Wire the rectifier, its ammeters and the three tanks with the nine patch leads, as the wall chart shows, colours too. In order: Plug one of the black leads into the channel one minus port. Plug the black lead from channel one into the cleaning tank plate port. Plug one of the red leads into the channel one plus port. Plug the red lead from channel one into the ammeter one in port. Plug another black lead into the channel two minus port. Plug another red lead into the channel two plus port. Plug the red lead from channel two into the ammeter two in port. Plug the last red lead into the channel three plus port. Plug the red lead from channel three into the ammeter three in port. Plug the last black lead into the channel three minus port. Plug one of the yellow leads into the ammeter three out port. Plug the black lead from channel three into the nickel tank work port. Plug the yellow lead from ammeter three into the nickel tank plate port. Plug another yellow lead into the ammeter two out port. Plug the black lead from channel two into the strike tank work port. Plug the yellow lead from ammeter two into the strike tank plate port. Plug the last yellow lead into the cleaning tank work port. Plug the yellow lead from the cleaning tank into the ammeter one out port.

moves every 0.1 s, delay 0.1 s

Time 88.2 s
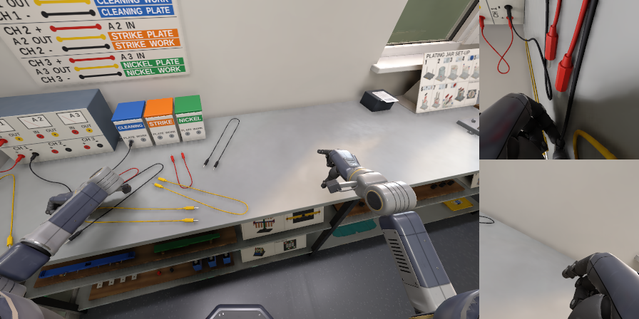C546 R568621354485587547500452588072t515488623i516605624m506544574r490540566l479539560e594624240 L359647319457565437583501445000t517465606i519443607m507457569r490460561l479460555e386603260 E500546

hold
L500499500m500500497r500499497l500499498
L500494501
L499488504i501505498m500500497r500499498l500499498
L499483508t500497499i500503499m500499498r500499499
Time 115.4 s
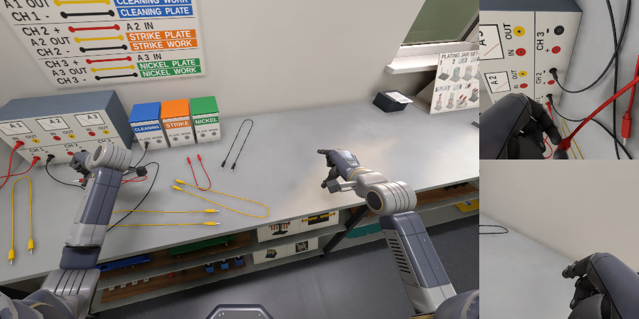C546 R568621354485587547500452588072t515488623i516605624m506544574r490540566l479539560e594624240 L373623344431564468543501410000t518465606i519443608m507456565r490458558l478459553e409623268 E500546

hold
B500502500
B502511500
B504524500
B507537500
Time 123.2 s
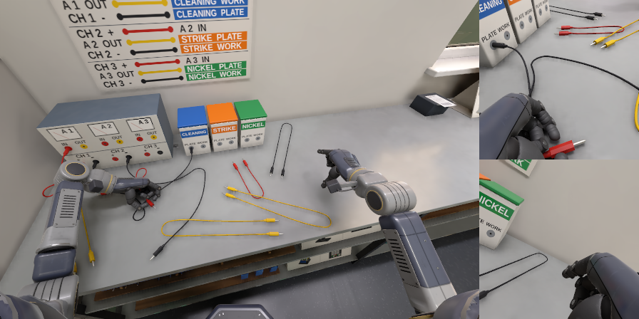C546 R568621354485587547500452588072t515488623i516605624m506544574r490540566l479539560e594624240 L422649337537587469435500424007t518469606i518437608m506457574r490460566l479461560e403621263 E500546

hold
hold
hold
Lt500496500i500505500
hold
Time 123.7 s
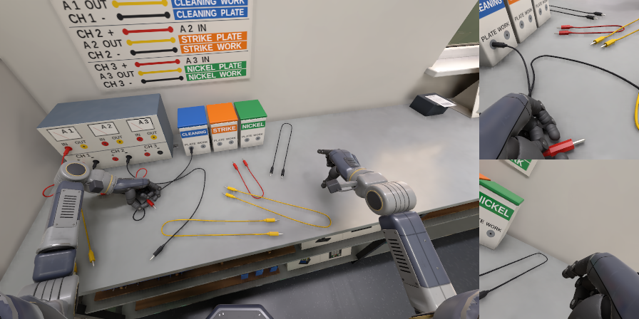C546 R568621354485587547500452588072t515488623i516605624m506544574r490540566l479539560e594624240 L422649337537587469435500424006t518468606i518437608m506457574r490460566l479461560e403621263 E500546

Lt500496500
L500501499i501505500
Lt499503500i500501500
Lt500500499i501502499r500500499l500500499
Lt500496498i501505498m500500497r500500497l500500497
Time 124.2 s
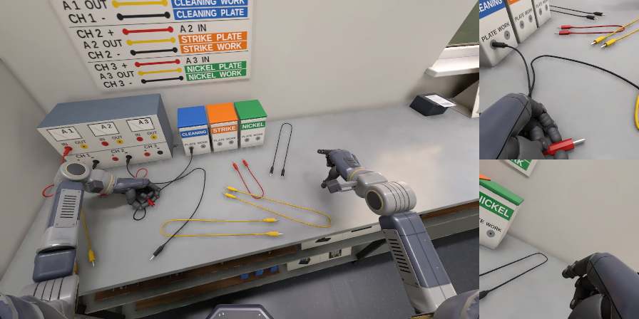C546 R568621354485587547500452588072t515488623i516605624m506544574r490540566l479539560e594624240 L422649337537587469435500424002t518467606i519442608m506457574r490460566l479461560e403621263 E500546

Lt500494498i501506497l501500497
Lm500500497r500500497
Lt500494498i501505498m500500497r500500497l501499497
Lm500500497r500500497
Lm500500497r500500497
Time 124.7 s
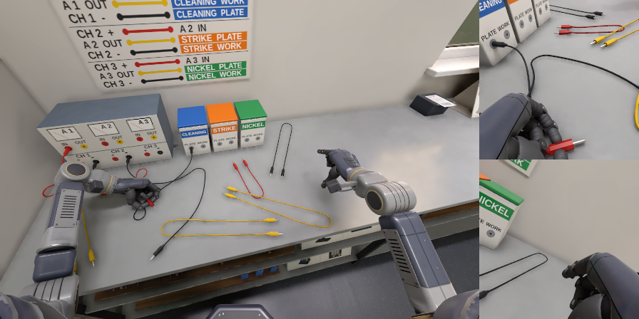C546 R568621354485587547500452588072t515488623i516605624m506544574r490540566l479539560e594624240 L422649337537587469436500424000t518465606i519444607m506457570r490460562l479460556e403621263 E500546

Li500506498m500500497r500500497l500500498
hold
Li500506497m500500497r500499497l500500498
L500497499
L499492498
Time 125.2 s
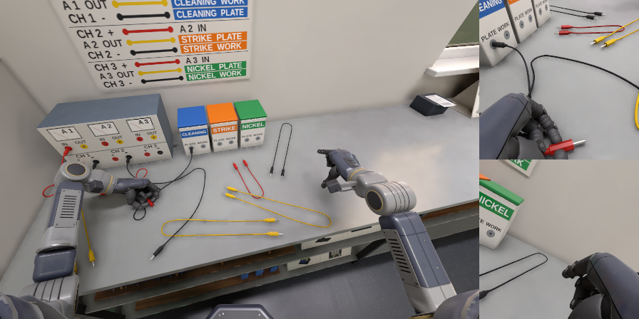C546 R568621354485587547500452588072t515488623i516605624m506544574r490540566l479539560e594624240 L422649337537587469435500424000t518465606i519444608m506457565r491460558l479460553e403621263 E500546

L498486496t500495498i501504498m500499498r499499499l500499499
L499481493t500497499i500503499r499498500e494496497
L499477491500498500500m500499501l500499500
L498474489500496500500r500499502l500500501
L497470485500491500500i501503498m500500503r500500502l500500502
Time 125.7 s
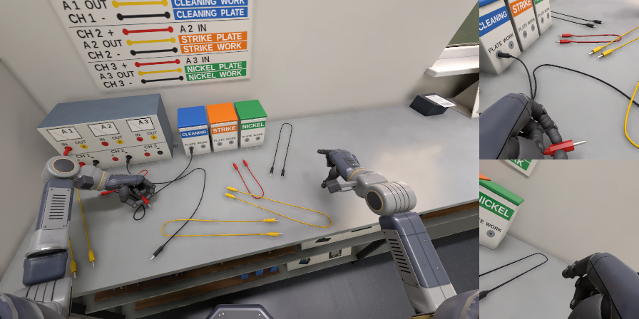C546 R568621354485587547500452588072t515488623i516605624m506544574r490540566l479539560e594624240 L421639334538588470437500422001t517465606i518444608m506456564r490458557l478459552e401620261 E500546

L496465483499485500500
L496462481498480501500i501504498
L496461480498477501500t501496498e500504482
L496459478498474500500t501495498i501505498m500500499r500500499l501500499e493499478
L496457476498472500500i501505497m500500498r500500498e485492474
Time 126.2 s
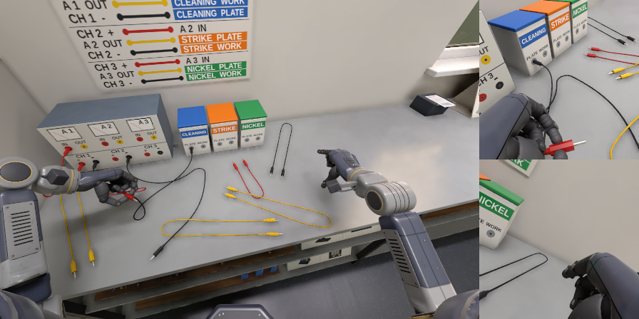C546 R568621354485587547500452588072t515488623i516605624m506544574r490540566l479539560e594624240 L419617324546588485474497404001t517465606i519444608m506456566r490458559l478459553e401622250 E500546

L496458477498474500500t501494497i501506497l500500498e483489478
L496461479498477499500t501493497m500499498r500499498l500499498e483486484
L497467482498482499500e480483485
L497472484499486499500e482483489
L498478487499491499500m500500499
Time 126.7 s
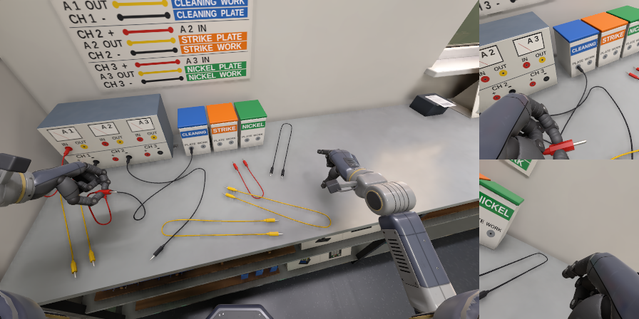C546 R568621355485587547500452588072t515488623i516605624m506544574r490540566l479539560e594624240 L417598314548588501512495401000t518465606i519444608m506455563r490457556l478458551e393616242 E500546

L499484491499496499500
L499491495500498500500t501495497r500500499
Lt500497498i500503498
Lm500500502r500500501l500501501
Lt500497499i500503499m500501503r500501502l501501502
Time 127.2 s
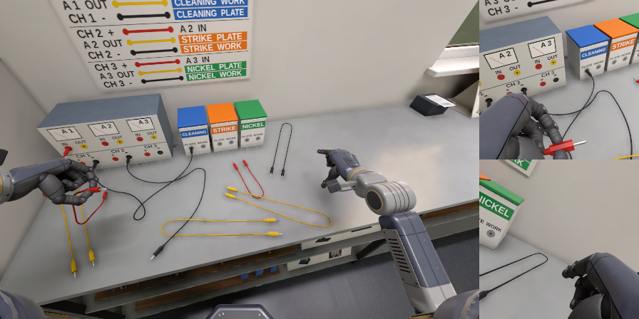C546 R568621355485587547500452588072t515488623i516605624m506544574r490540566l479539560e594624240 L417592311548587505519495402001t517465606i519444608m507455563r490457556l478458551e389611240 E500546

hold
Lt501497499m500501502r500501502l501501502
L497504502499498500500
L493510507499495500500
L488517513498490500500
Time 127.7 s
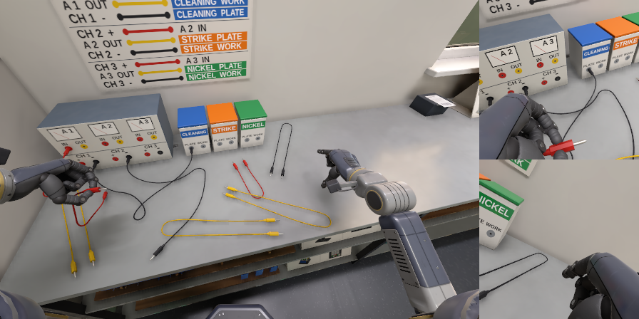C546 R568621355485587547500452588072t515488623i516605624m506544574r490540566l479539560e594624240 L416594312548587505521494402001t518466606i518444608m507456566r490458559l479460554e389611240 E500546

L483522518497485499500
L479527521496479499500t501496498i501503498m500500501
L478530523496474499500i501504498
L478529524496472499500t501495498i501505497m500499499r500499499l500499499e510509502
L479528523496472499500t500494497m500499498r500499498e507506505
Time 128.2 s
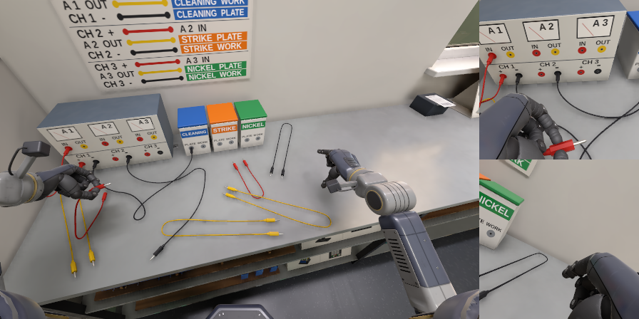C546 R568621355485587547500452588072t515488623i516605624m506544574r490540566l479539560e594624240 L404610326546587518559485421000t518466606i519444608m507456567r490458559l479460553e395618241 E500546

L480527522496472498500i501505497m500500497l500499498
L481525522496472497500t501493497i501506497m500500498r499499498
L482524523496471497500t501493497
L482524524497471496500m500499499
L482524526498472496500r500500499e502498520
